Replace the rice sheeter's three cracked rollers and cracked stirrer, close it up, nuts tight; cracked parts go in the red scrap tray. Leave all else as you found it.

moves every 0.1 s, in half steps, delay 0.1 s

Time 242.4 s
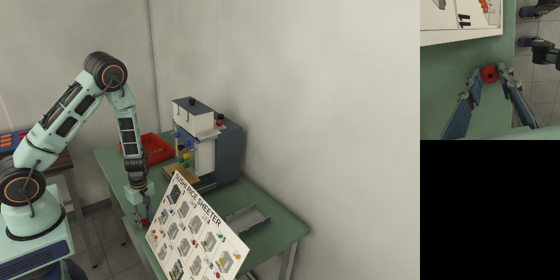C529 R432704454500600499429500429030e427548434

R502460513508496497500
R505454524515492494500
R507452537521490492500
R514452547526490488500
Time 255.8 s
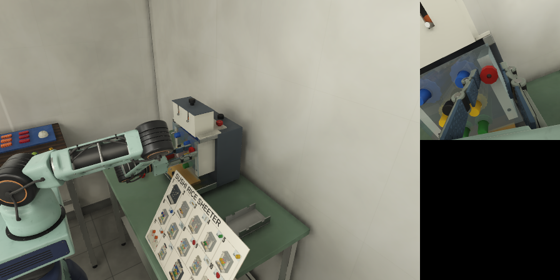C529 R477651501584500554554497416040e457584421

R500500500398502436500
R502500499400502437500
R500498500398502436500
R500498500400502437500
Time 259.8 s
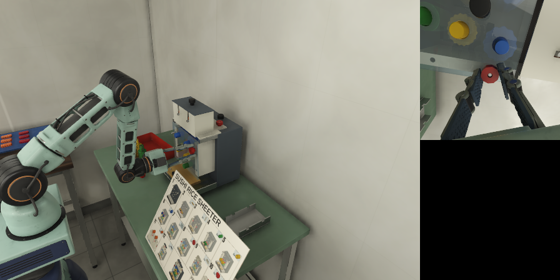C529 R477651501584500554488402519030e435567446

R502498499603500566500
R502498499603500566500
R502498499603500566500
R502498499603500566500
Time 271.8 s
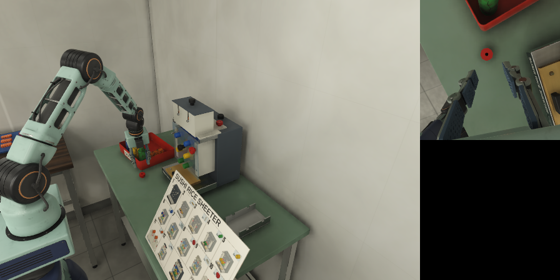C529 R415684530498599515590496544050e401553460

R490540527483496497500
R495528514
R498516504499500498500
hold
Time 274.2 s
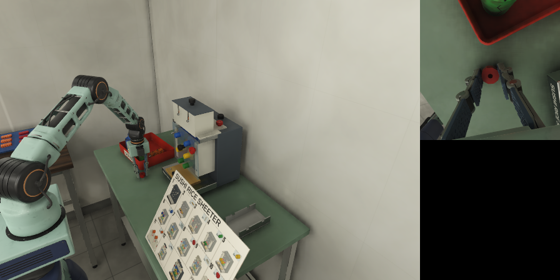C529 R412705537500600500588500547030e397574475

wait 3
R500492500
R500482500
R500468500500492497500
R501460502498480494500
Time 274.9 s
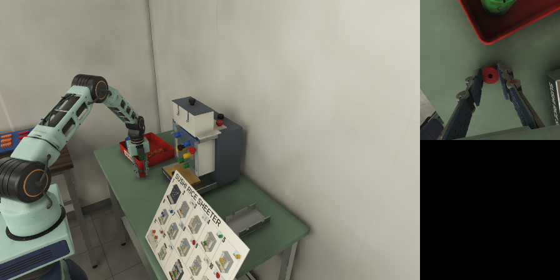C529 R412702537500600501588500548029e396572474

R501460504496462488500
R502464506497446482500e481476494
R502470506493432478500e475478493
R503474508492426476500
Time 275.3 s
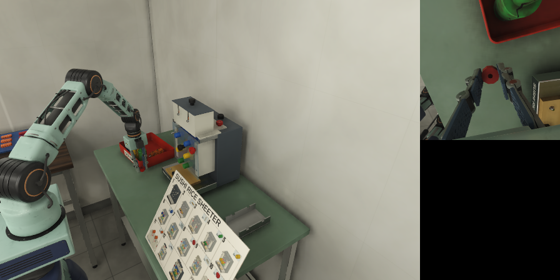C529 R412694538510599500568493573029e392566472

R503478508489422475500
R506478508485422476500
R506478505481422474500
R506482505479422475500
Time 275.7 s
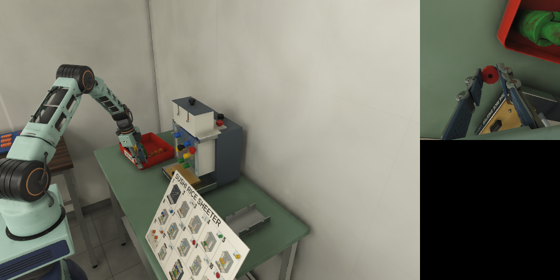C529 R413689539528596502514494599029e386564472

R506482505477424475500
R508482504474426475500
R507484502471426474500
R507484502469426475500
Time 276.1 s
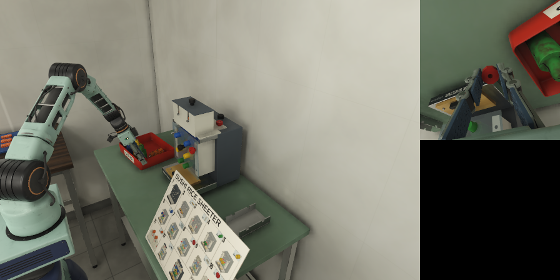C529 R415685540543590505459515590029e380563472

R510484503465426473500
R511484502463428473500e489498498
R510484500460428472500e492498499
R512484499457428472500
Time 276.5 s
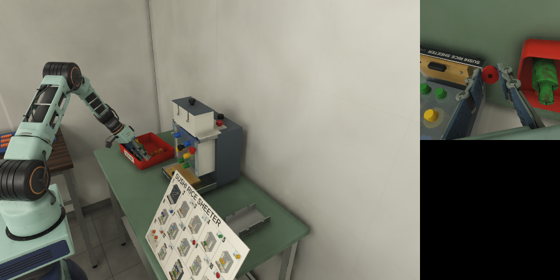C529 R416682541555583509427542555029e378562471

R512482499456430470500
R512482499453432470500
R512482499452434468500
R513482498449436468500
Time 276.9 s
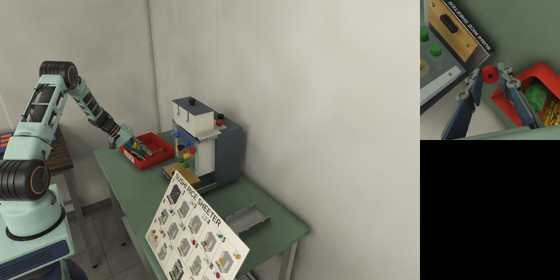C529 R419678541565574515426567495029e375561471

R515480497448438466500
R515480497445440466500
R514480495444440464500
R514480495444444464500
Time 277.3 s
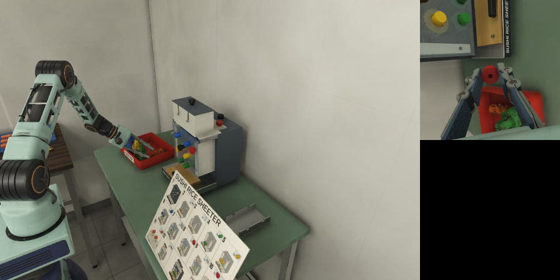C529 R422673540575562522464566434029e372560470

R514478495442446461500
R516476495440448462500
R516478495439450461500
R515476494438452459500
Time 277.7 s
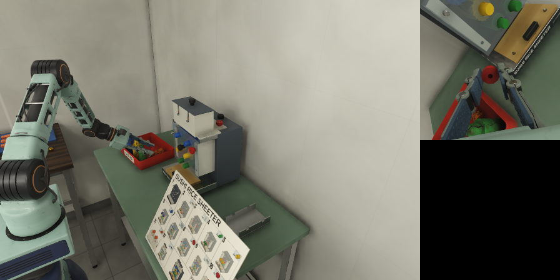C529 R426668539581551528512532406029e369560470

R515476494439454458500
R516476495436456457500
R518476494435460456500
R516476495436462453500
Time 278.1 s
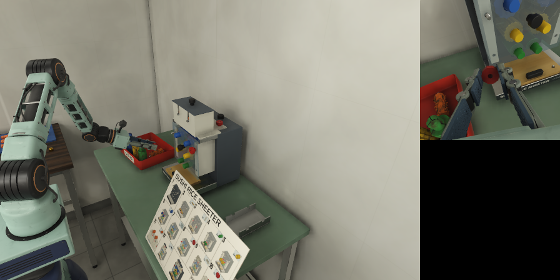C529 R429664538584541534543486411029e366559469

R516476495435462451500
R516478495433464450500
R516480495433470450500
R516478495432472448500
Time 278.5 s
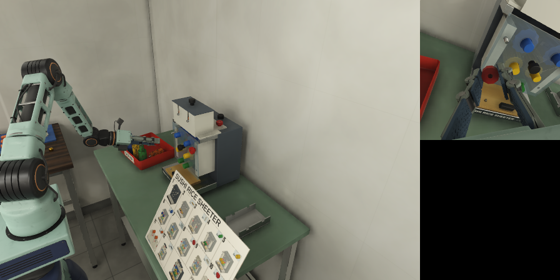C529 R432659537586529541549432445029e362560469

R516478495434474447500
R516480495433476445500
R516484498433478445500
R517486500433482445500
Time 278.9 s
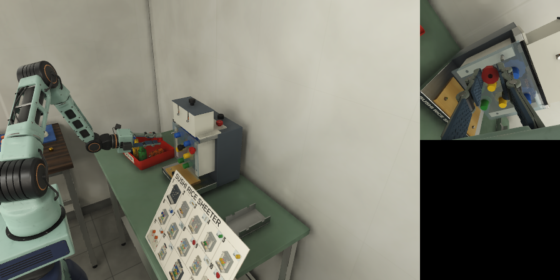C529 R436654536587515547516401503029e356564471

R519488499433484442500
R518488501436488443500
R518492504447492452500
R518496507461494464500
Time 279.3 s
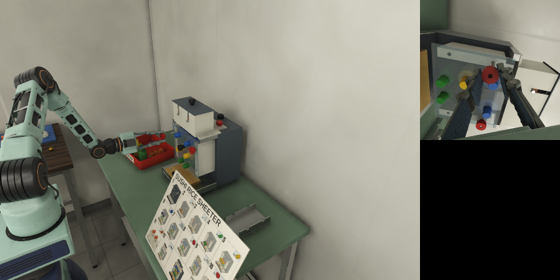C529 R440651536585505552478413545029e352569473

R518498507477496479500
R512500506490498493500
R507500502
R503500500500500500500
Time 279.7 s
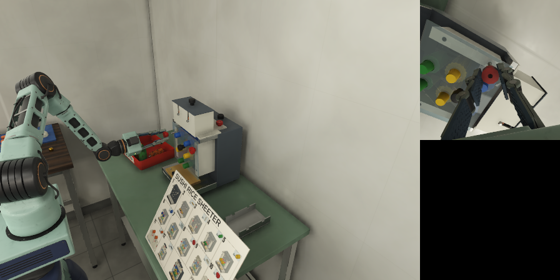C529 R443651538584500554462429559029e351573474

hold
hold
R504500502
R508500507
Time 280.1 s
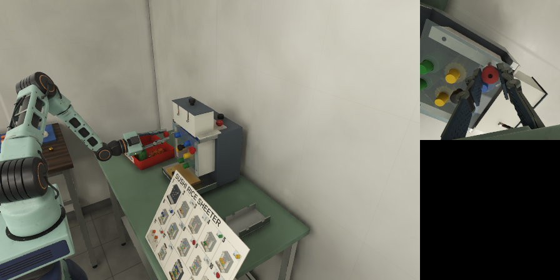C529 R443651538584500554462429559029e351574474

R513502511
R517502513
R515502511
R514500509
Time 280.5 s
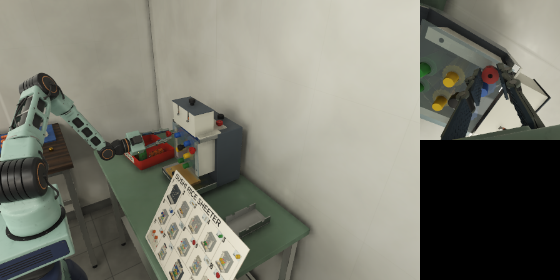C529 R446651540584500554462429559029e353575475

R514498509
R514498509
R510500507
R508500504
